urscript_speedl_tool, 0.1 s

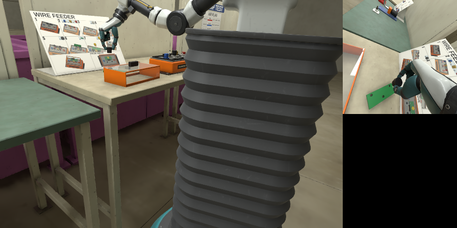R -297 112 1075, -1 100 0, -86 0 -51, 12, tips 15 27 124, 16 64 126, 7 45 63, -10 42 56, -22 41 51. Base. Camera 1089, 2 38 92, 100 -6 0

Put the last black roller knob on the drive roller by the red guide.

speedl(in_tool([0.000, -0.077, -0.062, -0.01, 0.01, -0.67]), a=5)
rq_move(255)
set_thumb([0.000, 0.000, 0.000])
set_index([0.000, 0.000, 0.000])
set_middle([0.000, 0.000, 0.000])
set_ring([0.000, 0.000, 0.000])
set_little([0.000, 0.000, 0.000])
set_base([0.000, 0.000, 0.00])
